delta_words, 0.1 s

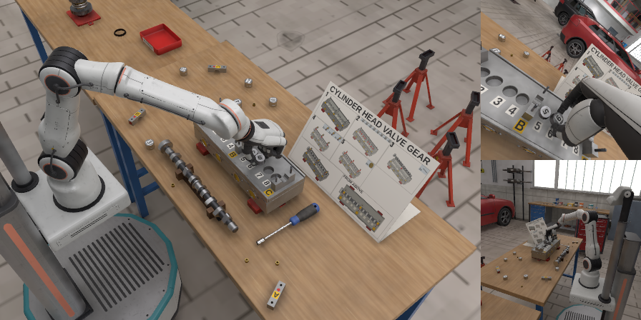R 58 1055 918, 0 100 0, 81 0 59, 13, tips 22 43 176, 22 90 178, 10 64 89, -15 61 79, -31 59 72. Base. Camera 1178, 0 76 65, 100 0 0

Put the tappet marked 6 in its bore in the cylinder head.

R right 0 tipaway 0 close 13t500501500i499500500m500499500r500500500l501499500
